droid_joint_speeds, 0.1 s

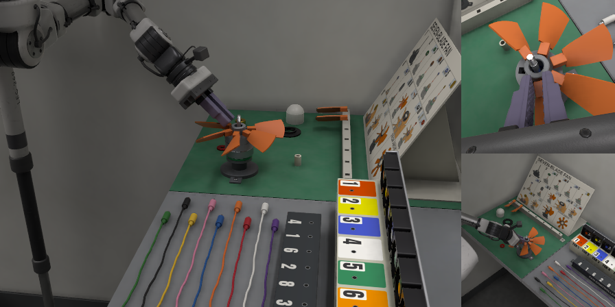R joints -83 98 96 142 -47 -52 116, 693 27 943, 72 -15 -67, -23 -97 -3, 11. Torso joints 627. Base. Camera 909 -1207 1437, -15 90 -42, 99 16 -1

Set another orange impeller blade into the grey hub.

[-0.09, -0.06, 0.07, -0.04, 0.00, 0.21, 0.13, 1.00, 0.000, 0.000, 0.000, 0.00]
